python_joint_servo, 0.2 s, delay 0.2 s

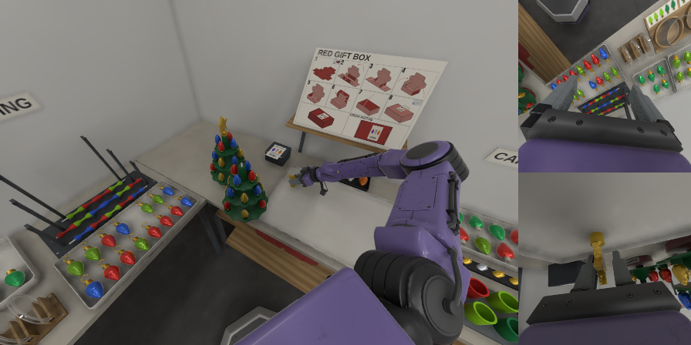R joints 120 67 12 86 28 -21 -103, 552 -465 58, 63 33 -70, -44 90 2, 30. L joints 168 44 16 89 -10 -109 34, 474 400 425, 0 0 -100, 21 98 0, 94. Torso joints 756. Base. Head -28 46. Camera 120 -39 713, 61 -32 -72, -47 -88 0
right.servo_j([2.090, 1.168, 0.205, 1.502, 0.486, -0.365, -1.793])
right.gripper.move(0.030)
left.servo_j([2.929, 0.772, 0.278, 1.555, -0.177, -1.907, 0.591])
left.gripper.move(0.094)
torso.move(0.756)
base.move(0.000, 0.000, 0.000)
head.move(-0.487, 0.803)

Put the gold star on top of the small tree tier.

right.servo_j([2.041, 0.393, -0.280, 1.309, 0.554, -0.728, -1.002])
left.servo_j([2.930, 0.770, 0.278, 1.552, -0.172, -1.911, 0.592])
torso.move(0.754)
base.move(0.000, 0.000, -0.001)
head.move(-0.487, 0.800)
